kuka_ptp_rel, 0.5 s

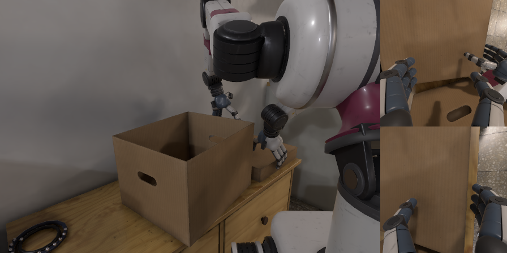R joints 117 0 60 98 48 76 66, 603 46 69, 48 -7 -88, -59 -76 -26, 112, tips 0 -65 145, 23 64 147, 0 64 147, -23 64 147. L joints 153 6 1 80 21 -47 23, 713 203 177, -9 -32 -94, -71 -64 29, 112, tips 0 66 145, 23 -64 147, 0 -64 147, -23 -64 146. Torso joints 24. Camera -296 308 492, 95 7 -31, 7 -100 -3

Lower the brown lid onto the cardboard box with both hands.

R: PTP_REL {A1 -1.68, A2 -0.62, A3 -1.14, A4 -1.38, A5 -1.44, A6 -0.69, A7 0.70}
R: GRIP(112.6)
L: PTP_REL {A1 -6.25, A2 -3.53, A3 0.80, A4 -11.40, A5 0.42, A6 -4.23, A7 4.11}
L: GRIP(112.4)
